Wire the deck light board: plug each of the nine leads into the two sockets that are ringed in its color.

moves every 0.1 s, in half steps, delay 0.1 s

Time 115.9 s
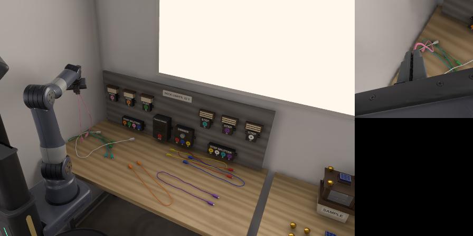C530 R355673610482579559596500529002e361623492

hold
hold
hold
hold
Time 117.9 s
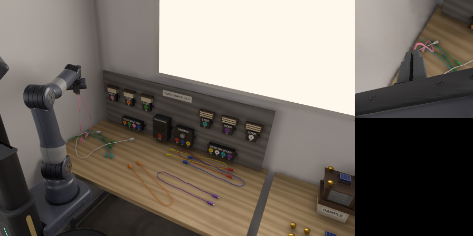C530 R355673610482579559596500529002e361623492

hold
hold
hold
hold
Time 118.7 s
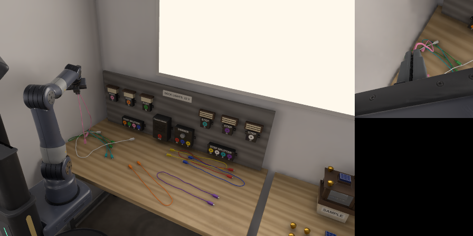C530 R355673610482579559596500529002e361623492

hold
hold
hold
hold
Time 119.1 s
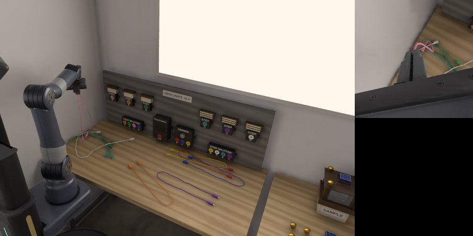C530 R355673610482579559596500529002e361623492

hold
hold
hold
hold
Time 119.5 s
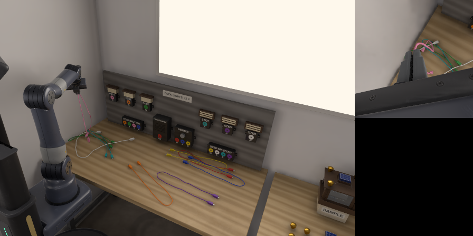C530 R355673610482579559596500529002e361623492

hold
hold
hold
hold
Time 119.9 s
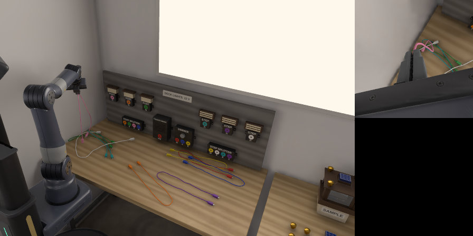C530 R355673610482579559596500529002e361623492

hold
hold
hold
hold
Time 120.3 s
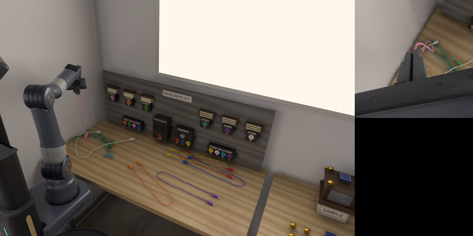C530 R355673610482579559596500529002e361623492

hold
hold
hold
hold
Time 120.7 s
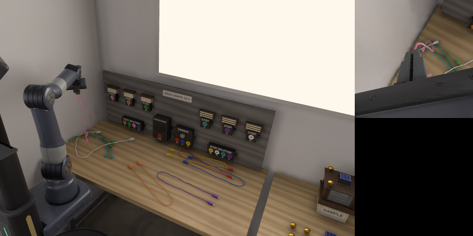C530 R355673610482579559596500529002e361623492

hold
hold
hold
hold
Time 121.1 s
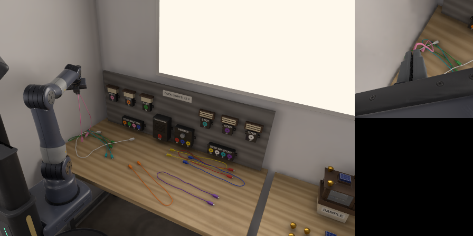C530 R355673610482579559596500529002e361623492

hold
hold
hold
hold
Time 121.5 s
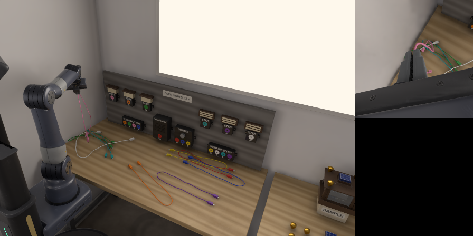C530 R355673610482579559596500529002e361623492

hold
hold
hold
hold
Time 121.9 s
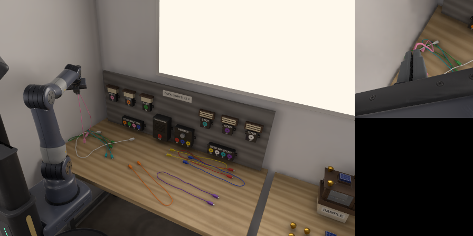C530 R355673610482579559596500529002e361623492

hold
hold
hold
hold
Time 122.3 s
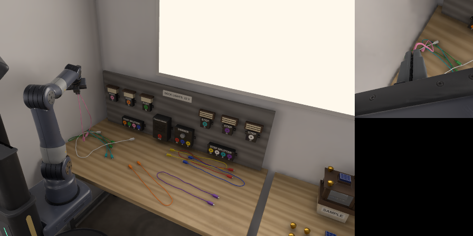C530 R355673610482579559596500529002e361623492

hold
hold
hold
hold
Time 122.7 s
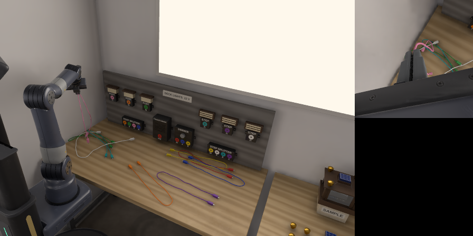C530 R355673610482579559596500529002e361623492

hold
hold
hold
R502500519
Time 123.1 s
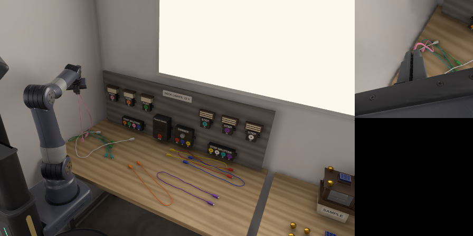C530 R355673610482579559596500529002e361623492

R503500542
R505502561
R505500569
R506500575
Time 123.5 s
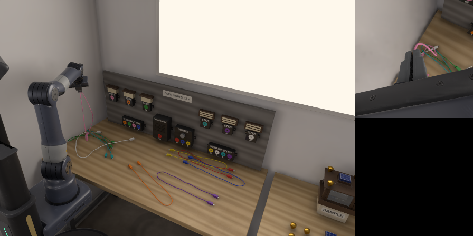C530 R356673622482579559596500529002e362624504

R505500577
R507500577
R508502575
R510508576
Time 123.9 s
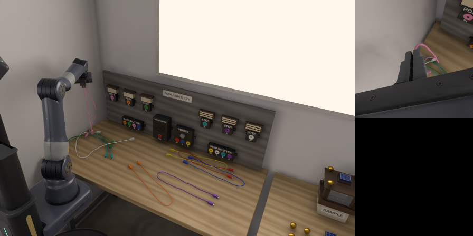C530 R357674639482579559596500529002e363628521

R512510574
R513518570
R514528565500500500500
R515544554
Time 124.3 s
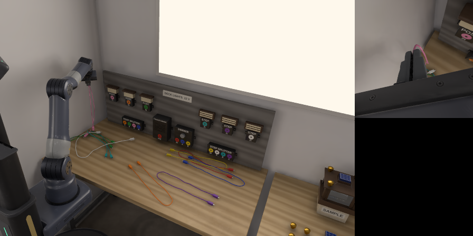C530 R360678656482579558596500529002e365635537

R513556542498502498500
R510564527
R507564514498500500500
R507552506496500499500
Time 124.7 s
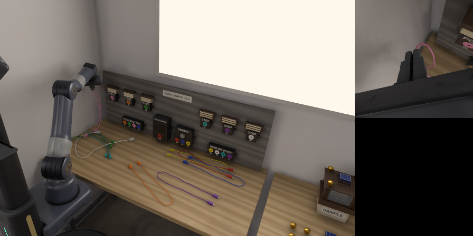C530 R362692663483580557596500529002e366640545

R505538503
R502520498
hold
hold
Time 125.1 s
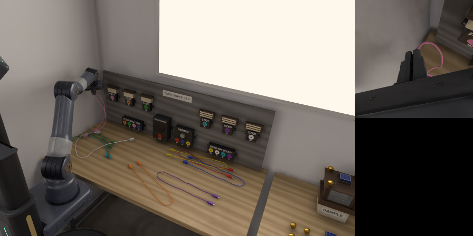C530 R363698664483581556596500529002e366641547

hold
hold
R500498498
hold
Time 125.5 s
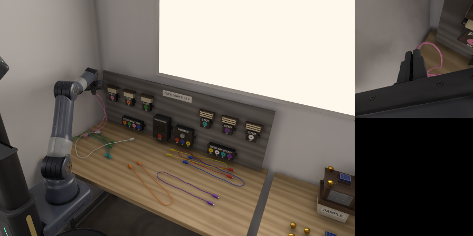C530 R363697664483581556596500529002e366641547

hold
hold
R509516496498502500500
R520540494496504499500
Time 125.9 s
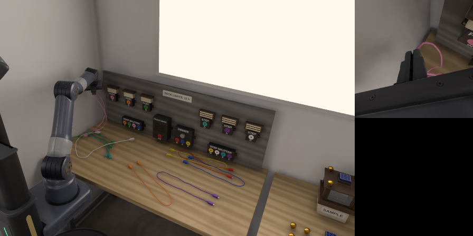C530 R363699663484581556596500528002e366641547

R530560492496506499500
R535568491494508499500
R541574491494510499500
R546574488494510499500
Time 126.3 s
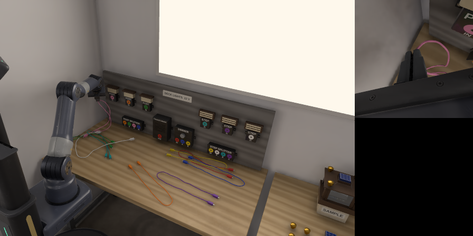C530 R370714662488584553597500523002e368643550

R549570484494508499500
R551566481492508498500
R556562480494508499500
R558560478494508499500
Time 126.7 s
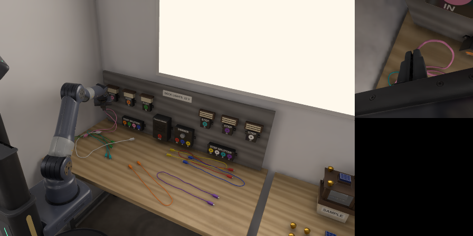C530 R381729659491586550599500517002e373646553

R559562474494508499500
R557558474496506499500
R557558472498506500500
R559556472498508500500
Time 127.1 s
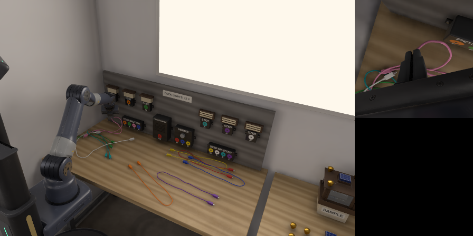C530 R394742653494588547599500512002e378649555

R560556470498508500500
R558554468500506498500
R554550469500506498500
R552548470500506500500
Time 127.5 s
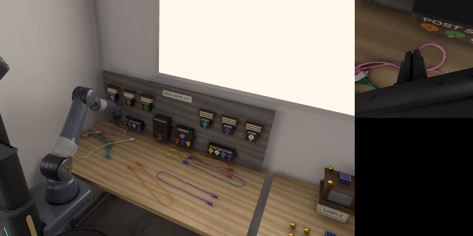C530 R407755647497588547600500506002e385653556

R540538476500506500500
R529526482500504500522
R515512489
hold
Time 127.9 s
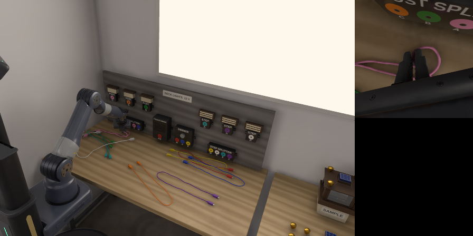C530 R413761644498588547600500503017e389655557

hold
R498496498
R500484492
R502470484
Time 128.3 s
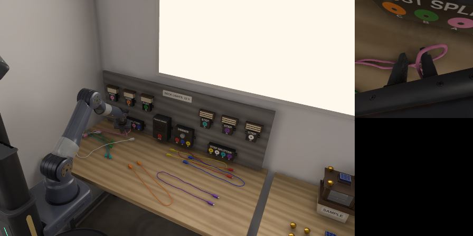C530 R413760643498588547600500503024e389654556

R501456476
R500452473
R502454474
R503462478
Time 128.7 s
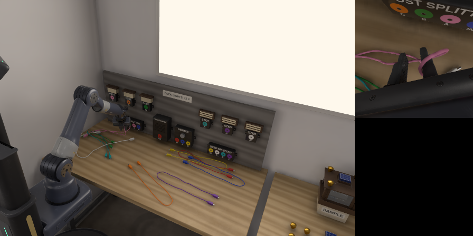C530 R413751638498588547600500503024e387647550

R501478488
R499490496
hold
hold
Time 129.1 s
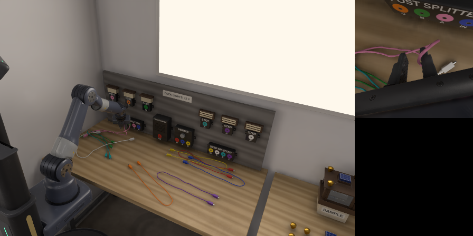C530 R414748637498588547600500503024e387646548

hold
hold
R498498491488504499500
R495496485473510500500
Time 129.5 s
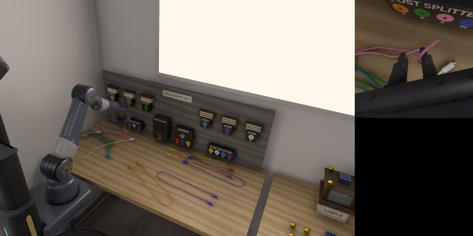C530 R413748636499590544600500502024e386646548

R495492478463516502500
R494486470456522503503
R494474464458528503500
R492466461464536504500
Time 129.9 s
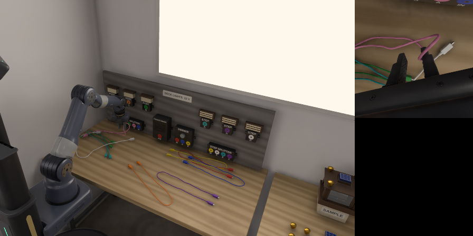C530 R412745630502599515599500486027e384648552

R491458459476540505500
R490454461487542505503
R491458467493534505500
R495470478495524503500
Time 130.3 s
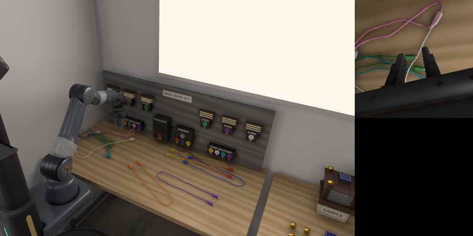C530 R410736623501600502591500458030e382645549

R497486487498514502500
hold
R500498498
hold
hold
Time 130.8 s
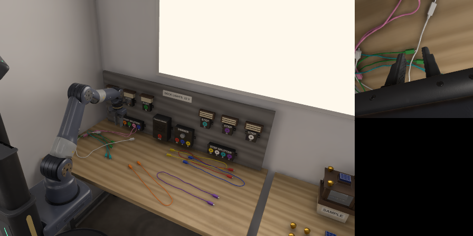C530 R410734621500600501588500453030e382644548

hold
R498514498509512496500
R499530496519528488496
R500544492527540479500
R502550490530550474497
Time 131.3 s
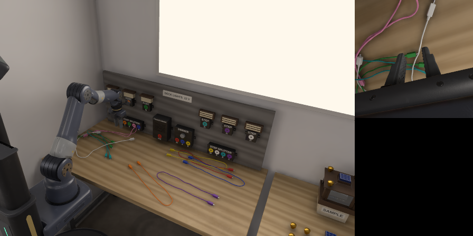C530 R410738621507599509580500441026e380641544

R503550488529550472500
R503546488525546471500
R502538490520536476500
R501526494514526483500
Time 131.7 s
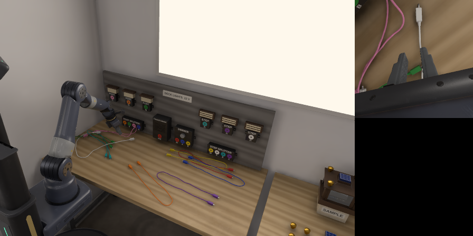C530 R410750619534592521555499416025e375641545

R501512496508516490500
hold
hold
hold
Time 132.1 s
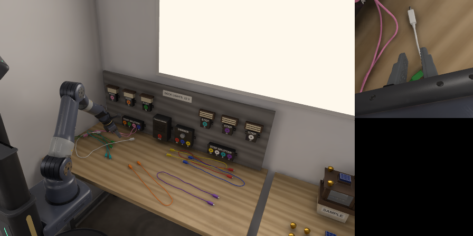C530 R410752618542588522547500412025e373641547

R515512499500496500497
R526528502500492500500
R530538503500490500500
R526540502500490500500
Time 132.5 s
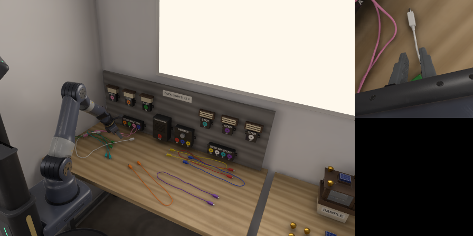C530 R414756619541588524550500413022e376644549

R518536500
R506528499
R500514498
hold
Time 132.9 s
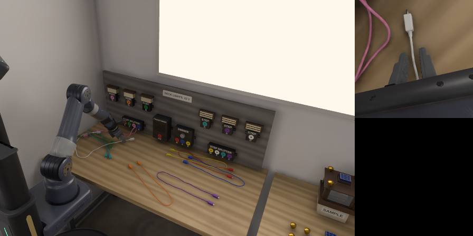C530 R417763619540588525553500415022e379647553

R500502498
R500502498500500500478
hold
hold
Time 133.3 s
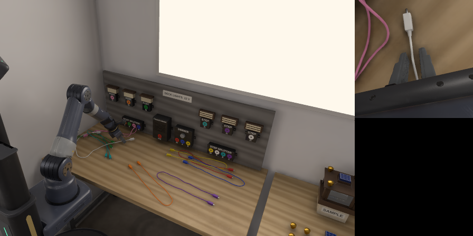C530 R417763619540588524553499415012e379647552

hold
hold
hold
R493474492
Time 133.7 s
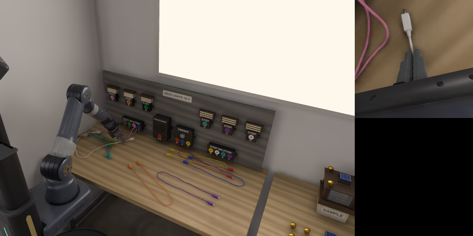C530 R417763619540588525553499415003e379647553

R485444482502502502500
R480416469500508502500
R478404458498512502500
R480404444499518504500
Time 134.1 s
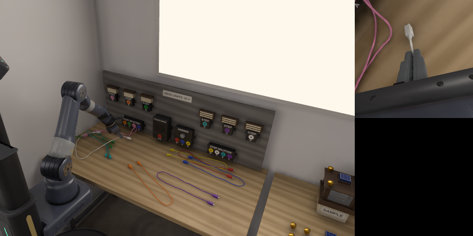C530 R413747613540589523549500413003e374638541

R481410428497524505500
R484418416496530507500
R485426411496534507500
R487436403496538509500
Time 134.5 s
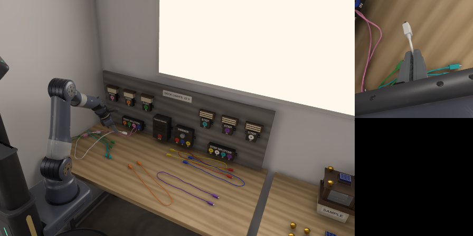C530 R409729596540591513529501404003e369628522

R490450397497540512500
R498476389498540510500
R503504384498540510500
R507526385498540510500
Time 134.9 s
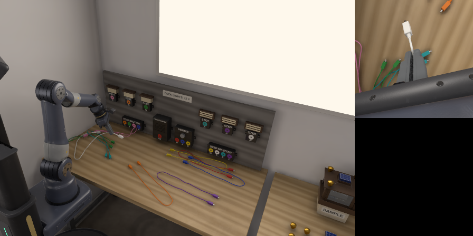C530 R408724572535594501500501400003e365624505

R510538390500538510500
R511550396500536508500
R511560402500534508500
R514576419501530506500
